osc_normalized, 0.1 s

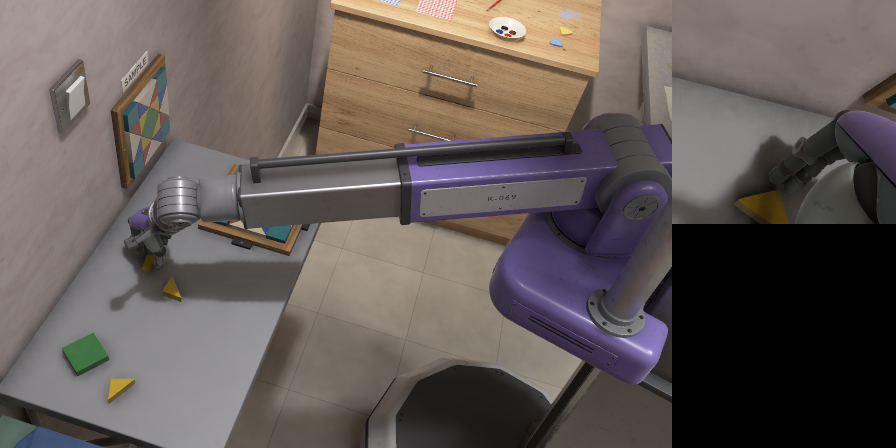R 707 398 26, -10 3 -99, 95 -30 -11, 33, tips 15 24 122, 24 72 123, 7 72 123, -8 31 79, -18 32 71. Base. Camera 68 1003 1071, 29 -62 -73, -84 -53 12

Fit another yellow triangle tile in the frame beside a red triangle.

[-0.001, 0.002, -0.011, 0.000, 0.000, 0.000, 0.54, 0.000, 0.022, 0.000, 0.000, -0.009, 0.000, 0.000, -0.011, 0.003, 0.000, 0.000, 0.000, 0.000, 0.000, 0.000, 0.000, 0.000, 0.000]
